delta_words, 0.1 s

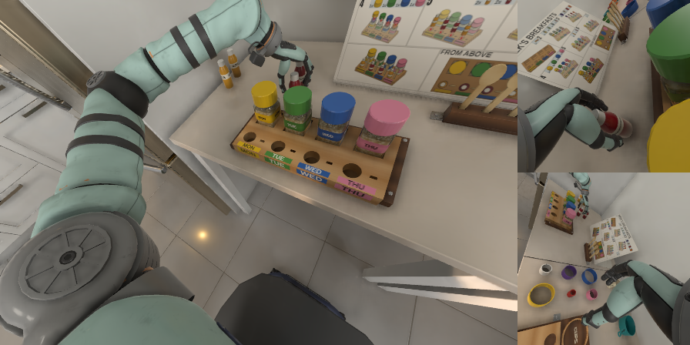R 600 59 -68, 0 100 0, -28 0 96, 64, tips 12 1 105, 18 78 105, 4 78 105. L 40 292 447, 0 100 0, -97 0 -24, 48, tips 13 -9 105, 18 -69 106, 3 -70 106. Base. Head 33 40. Camera 1150, -17 84 52, 98 20 0

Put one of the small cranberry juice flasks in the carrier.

R right 0 tipaway 0 open 1t500500500i500500500 L down 3 close 10t500496499i500503500m500503499 B500500500
